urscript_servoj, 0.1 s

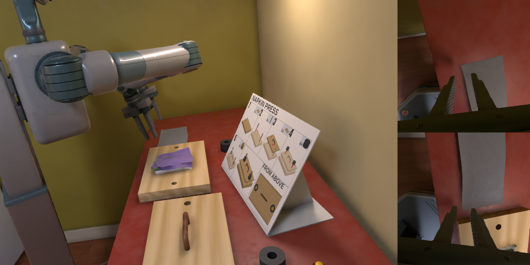R joints 88 -8 -108 112 -105 87 -103, 402 113 74, 20 -13 -97, 69 -68 23, 31. L joints 90 64 -112 123 70 -61 122, 524 318 73, 21 -12 -97, 82 -52 24, 35. Torso joints 750. Base. Camera -61 -1123 565, 46 81 -36, 83 -54 -14
servoj([1.5334, -0.1405, -1.8788, 1.9595, -1.8313, 1.5236, -1.7995]) # right
rq_move(193) # right
servoj([1.5785, 1.1146, -1.9468, 2.1531, 1.2194, -1.0592, 2.1340]) # left
rq_move(185) # left
set_torso([0.750])
set_base([0.000, 0.000, 0.0000])

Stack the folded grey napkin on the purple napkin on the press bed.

servoj([1.5334, -0.0755, -1.8412, 1.9380, -1.7854, 1.5083, -1.7810]) # right
rq_move(189) # right
servoj([1.6079, 1.0840, -1.9524, 2.1398, 1.2594, -1.1019, 1.9946]) # left
rq_move(181) # left
set_base([0.000, 0.000, 0.0005])
